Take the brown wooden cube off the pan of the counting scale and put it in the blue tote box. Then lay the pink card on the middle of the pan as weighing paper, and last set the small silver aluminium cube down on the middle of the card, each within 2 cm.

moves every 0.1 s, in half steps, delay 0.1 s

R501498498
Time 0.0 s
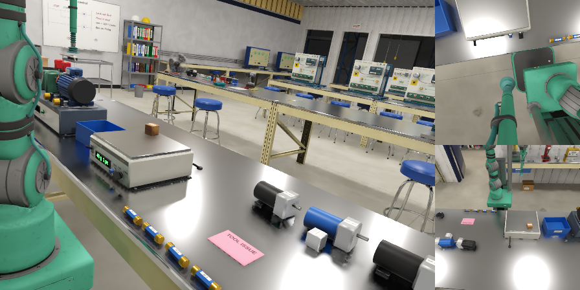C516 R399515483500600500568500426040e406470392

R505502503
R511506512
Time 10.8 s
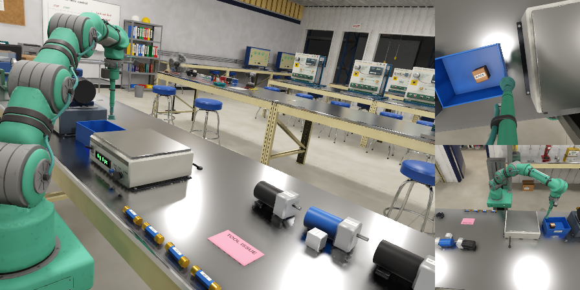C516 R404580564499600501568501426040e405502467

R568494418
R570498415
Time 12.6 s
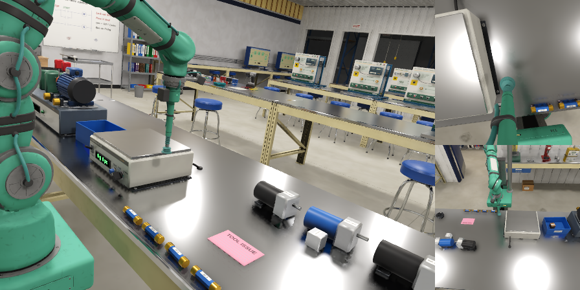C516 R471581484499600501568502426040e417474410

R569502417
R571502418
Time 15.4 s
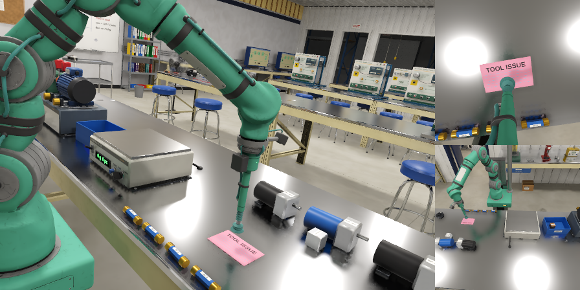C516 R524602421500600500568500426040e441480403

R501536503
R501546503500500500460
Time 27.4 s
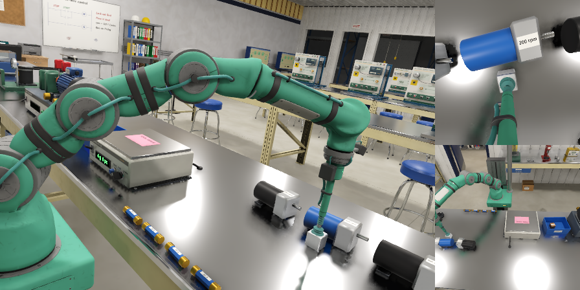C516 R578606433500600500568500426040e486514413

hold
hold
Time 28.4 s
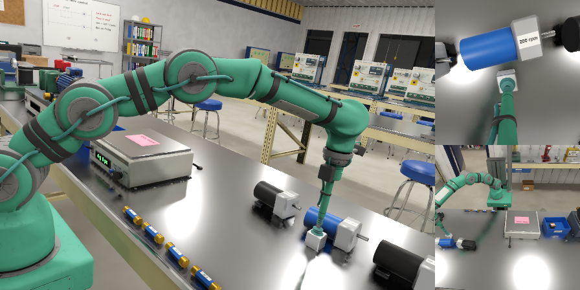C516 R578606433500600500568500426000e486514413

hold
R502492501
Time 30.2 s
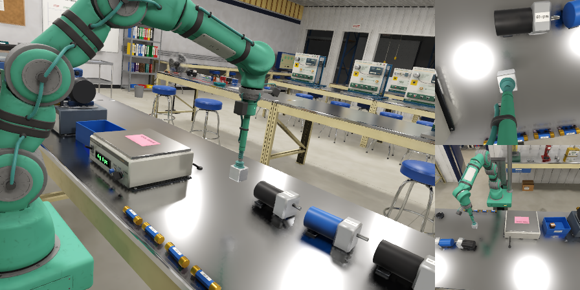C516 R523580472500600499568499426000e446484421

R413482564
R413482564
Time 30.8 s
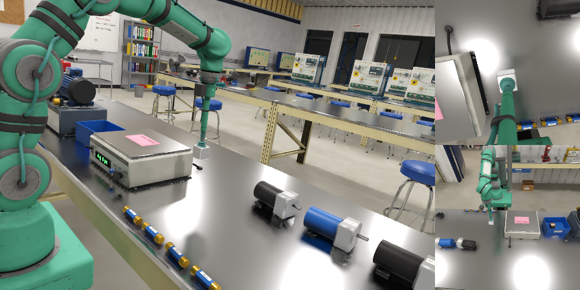C516 R493574493500600499568499426000e431479423

R414480562
R414480562
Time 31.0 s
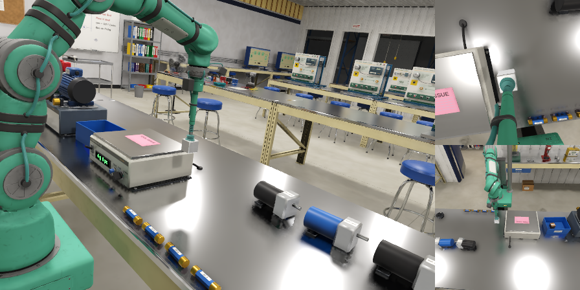C516 R483572500500600499568499426000e428479424

R413480564
R412482565
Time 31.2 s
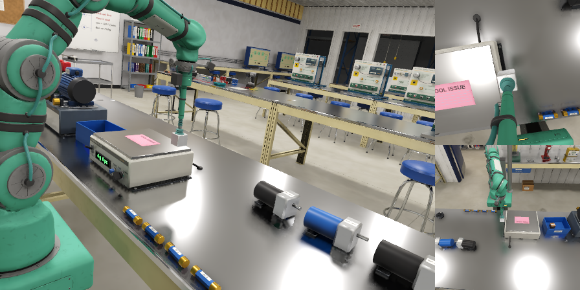C516 R474570506500600499568499426000e425478425

R413484564502500501500
R413486564
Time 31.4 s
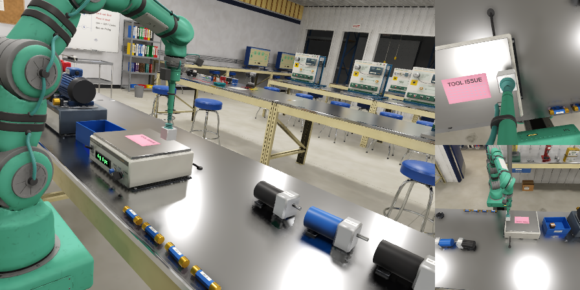C516 R464568513500600499568499426000e423479428

R414488562
R422496558
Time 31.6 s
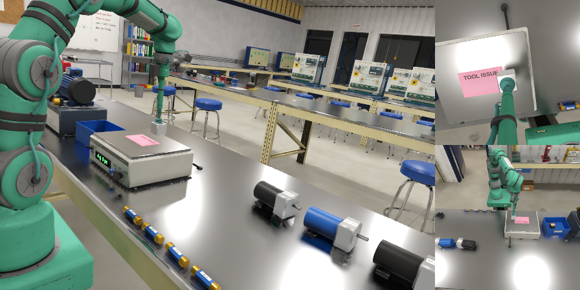C516 R454567520501600499568499426000e420479431

R432506550
R457516534
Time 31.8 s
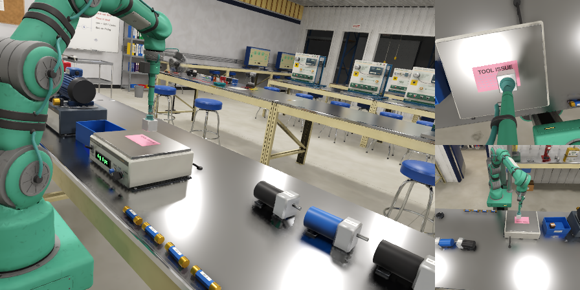C516 R445567526501600499568499426000e418480434

R481520516
R495512504
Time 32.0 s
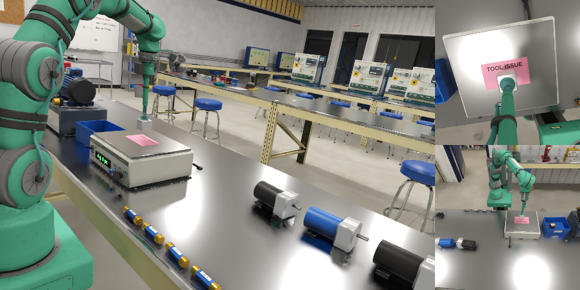C516 R441569529500600499568499426000e417481437

hold
R503498499
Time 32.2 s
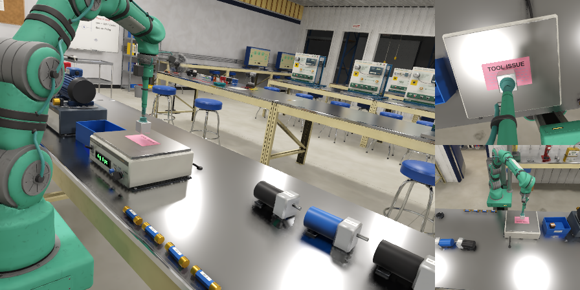C516 R441570530500600500568500426000e417482438

hold
hold
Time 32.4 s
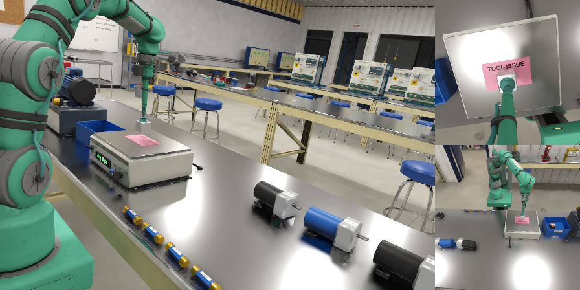C516 R441570529500600500568500426000e417482437

hold
R502506501
R502516501
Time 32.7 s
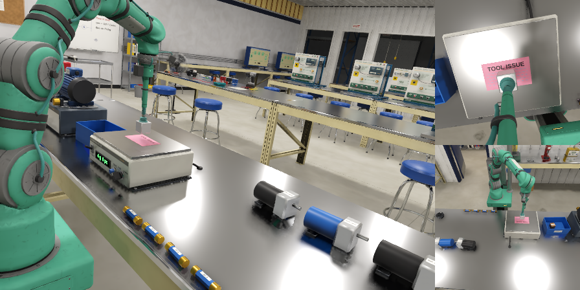C516 R441570529500600500568500426000e417482437

R500522500
R500524500
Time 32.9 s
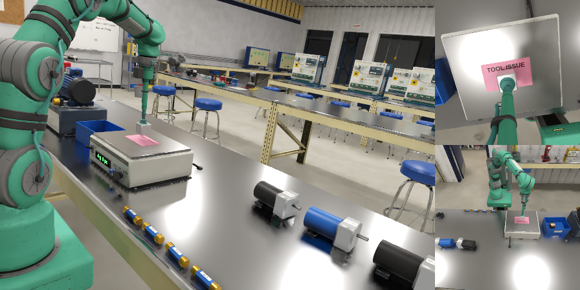C516 R441572529500600500568500426000e417482438

R500520500
R502516501500500500530
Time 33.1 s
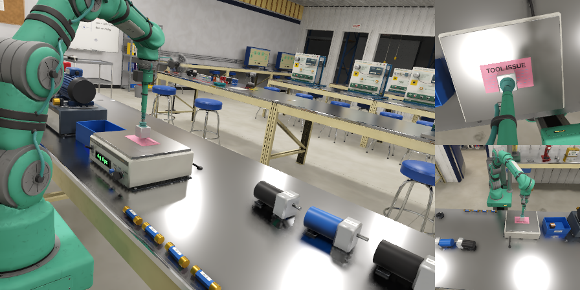C516 R441575529500600500568500426000e417482438

R502510501
R502508501
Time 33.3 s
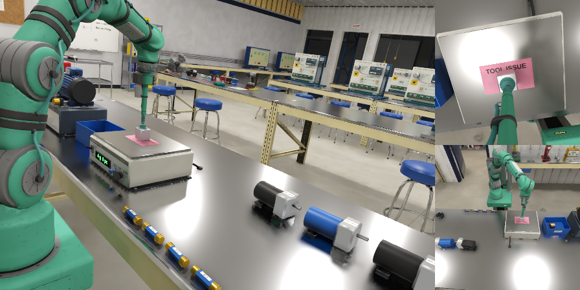C516 R441577529500600500568500426000e417482438

R502504501
hold
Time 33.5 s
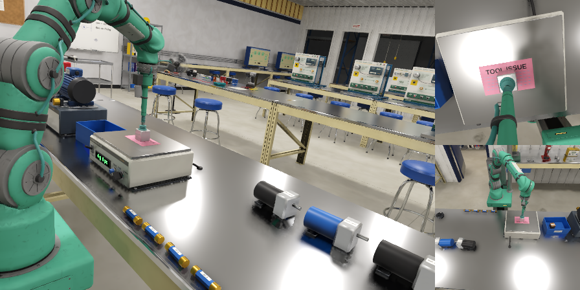C516 R441578530500600500568500426040e417483438

hold
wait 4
R501490498
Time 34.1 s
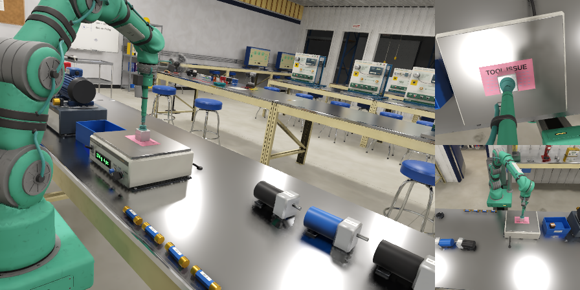C516 R441578530500600500568500426040e417483439

R499478497
R501458496
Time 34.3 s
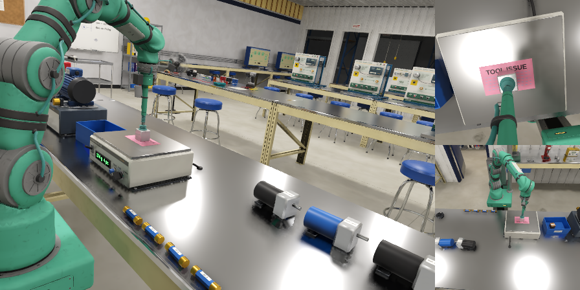C516 R441577530500600500568500426040e417483439

R500442490
R496428478
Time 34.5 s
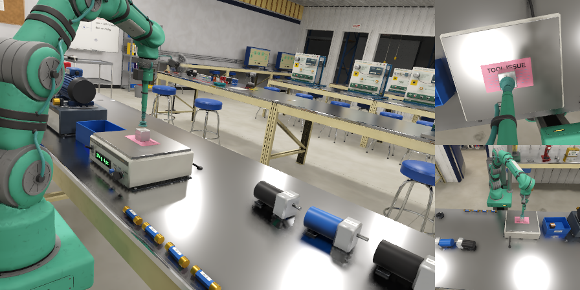C516 R441572530500600500568500426040e417482438

R492422466
R489428456
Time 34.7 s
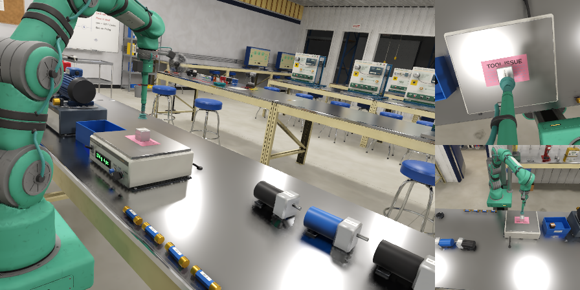C516 R440564527500600500568500426040e416480435

R488446453
R492462463
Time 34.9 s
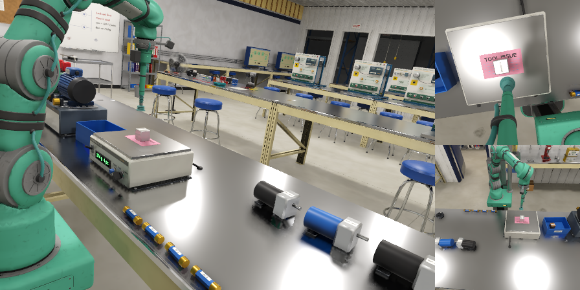C516 R439557522500600500568500426040e415478430

R495476475
R499490487
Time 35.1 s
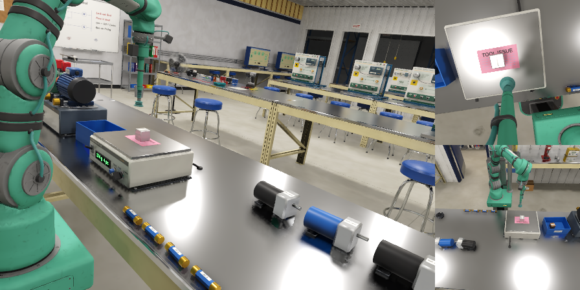C516 R438553519500600500568500426040e414476426

hold
hold
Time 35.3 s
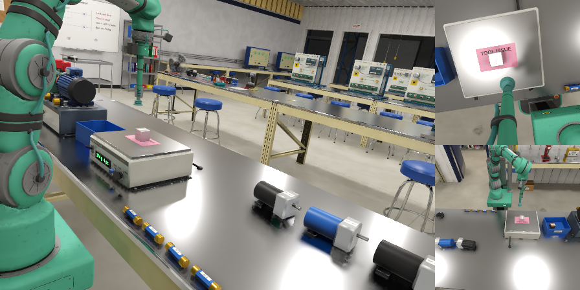C516 R438553518500600500568500426040e413475424

hold
hold
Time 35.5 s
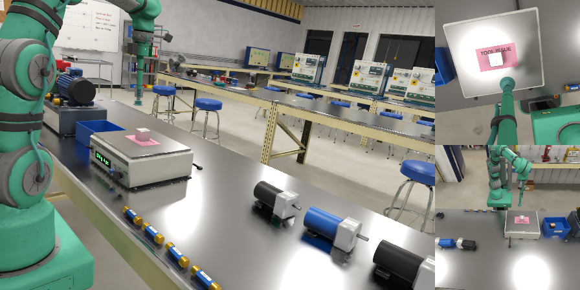C516 R438553518500600500568500426040e414476425

hold
R499498497
hold
R499498497
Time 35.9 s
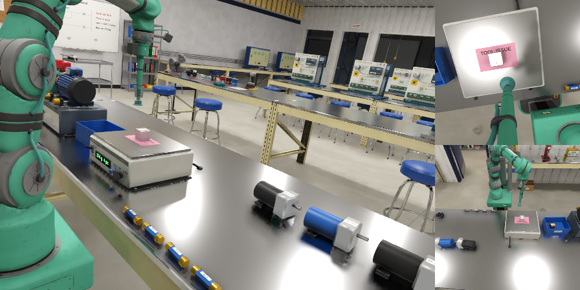C516 R438553518500600500568500426040e414476425

hold
hold
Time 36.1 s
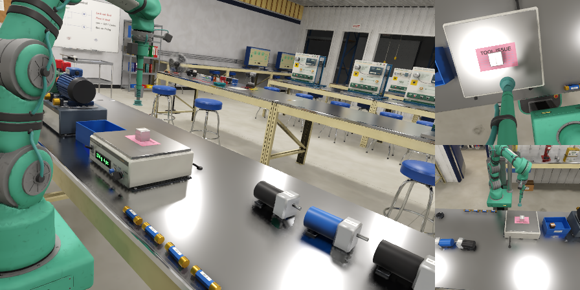C516 R438553518500600500568500426040e414476425

hold
hold
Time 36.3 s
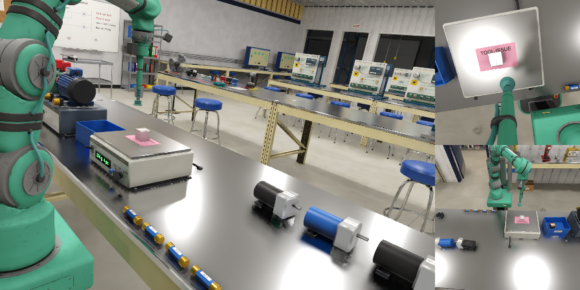C516 R438553518500600500568500426040e413476425

hold
hold
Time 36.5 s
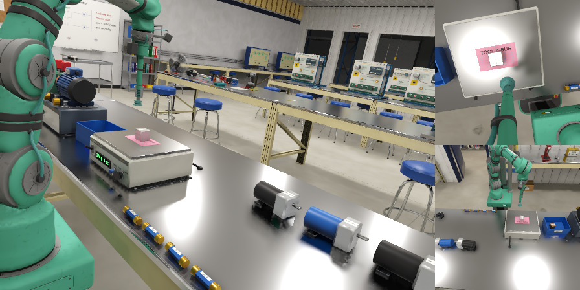C516 R438553518500600500568500426040e413476425

hold
hold
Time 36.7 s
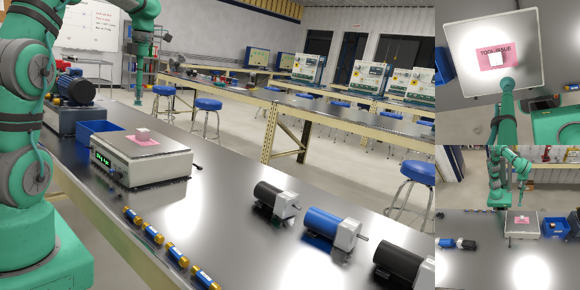C516 R438553518500600500568500426040e413476425

done
